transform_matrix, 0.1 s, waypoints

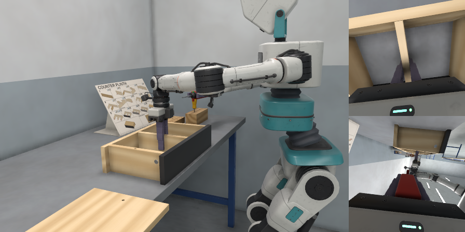R 450 -181 208, 41 91 1, -91 41 1, 42. L 530 174 51, 0 -1 -100, -26 -96 1, 18. Base. Camera 246 1254 420, 21 -95 -21, -98 -20 -3
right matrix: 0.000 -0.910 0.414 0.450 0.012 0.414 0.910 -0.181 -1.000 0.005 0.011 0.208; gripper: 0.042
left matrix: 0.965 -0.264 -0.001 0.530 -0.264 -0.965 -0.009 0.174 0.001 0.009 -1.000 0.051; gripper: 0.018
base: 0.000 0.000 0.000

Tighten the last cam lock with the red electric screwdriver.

right matrix: -0.005 -0.934 0.357 0.422 0.005 0.357 0.934 -0.165 -1.000 0.007 0.003 0.166; gripper: 0.032
left matrix: 0.967 -0.255 -0.001 0.530 -0.255 -0.967 -0.002 0.175 0.000 0.002 -1.000 0.055; gripper: 0.000
